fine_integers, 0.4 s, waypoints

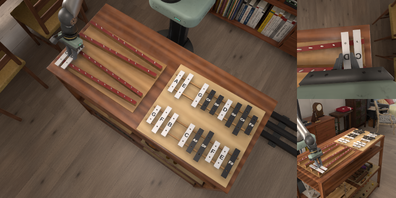R 654 -173 914, 35 1 -94, 3 -100 0, 22. Base. Camera 900 503 1942, -26 -21 -94, -59 81 -2
65374,-17346,91422,-30834,-522,-5506,2197,0,0,0

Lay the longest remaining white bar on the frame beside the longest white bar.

65367,-17351,91390,-30834,-517,-5509,3315,0,0,0
